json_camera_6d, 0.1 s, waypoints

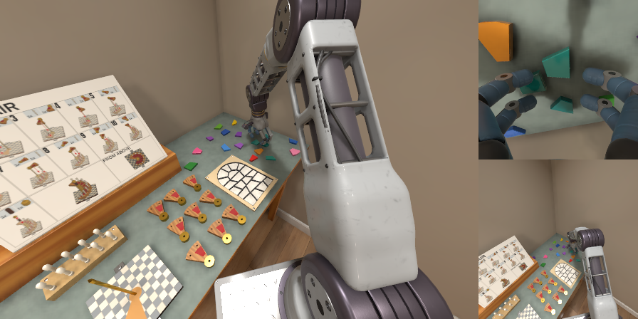R 107 -108 833, 14 64 76, -58 -57 59, 56, tips 18 -36 136, 18 36 137, -18 36 137, -18 -36 137. Base. Head -12 44. Camera 1322, 0 -72 -70
{"arm": {"position": [0.107, -0.108, 0.833], "rotation": [-0.807, 0.514, -0.291, -0.575, -0.570, 0.587], "gripper": 0.056, "thumb": [0.018, -0.036, 0.136], "index": [0.018, 0.036, 0.137], "middle": [-0.018, 0.036, 0.137], "ring": [-0.018, -0.036, 0.137]}, "base": [0.000, 0.000, 0.000], "head": [-0.209, 0.769]}

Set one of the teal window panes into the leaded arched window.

{"arm": {"position": [0.108, -0.098, 0.842], "rotation": [-0.806, 0.514, -0.292, -0.576, -0.569, 0.587], "gripper": 0.057, "thumb": [0.018, -0.037, 0.136], "index": [0.018, 0.036, 0.137], "middle": [-0.018, 0.036, 0.137], "ring": [-0.018, -0.036, 0.136]}, "base": [0.000, 0.000, 0.000], "head": [-0.207, 0.769]}
